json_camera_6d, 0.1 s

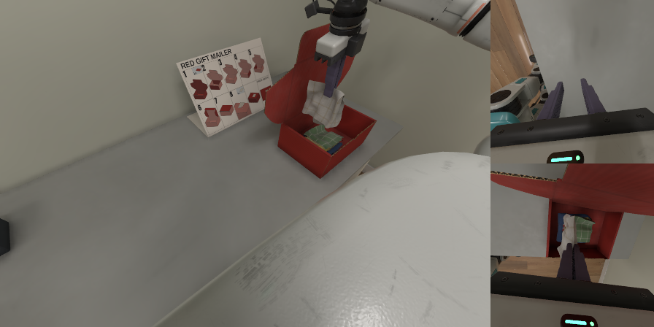R 248 -212 576, 17 52 84, 75 -61 23, 2. L -406 319 279, 14 55 83, -63 -59 50, 40. Base. Head -36 50. Camera 582, 0 -64 -76
{"right": {"position": [0.248, -0.212, 0.576], "rotation": [-0.636, -0.590, 0.498, 0.754, -0.614, 0.235], "gripper": 0.002}, "left": {"position": [-0.406, 0.319, 0.279], "rotation": [-0.763, 0.590, -0.264, -0.632, -0.594, 0.498], "gripper": 0.040}, "base": [0.000, 0.000, 0.000], "head": [-0.627, 0.871]}

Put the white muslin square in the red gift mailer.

{"right": {"position": [0.272, -0.228, 0.590], "rotation": [-0.636, -0.592, 0.496, 0.750, -0.626, 0.214], "gripper": 0.001}, "left": {"position": [-0.406, 0.319, 0.279], "rotation": [-0.763, 0.590, -0.264, -0.631, -0.594, 0.498], "gripper": 0.040}, "base": [0.000, 0.000, 0.000], "head": [-0.627, 0.871]}
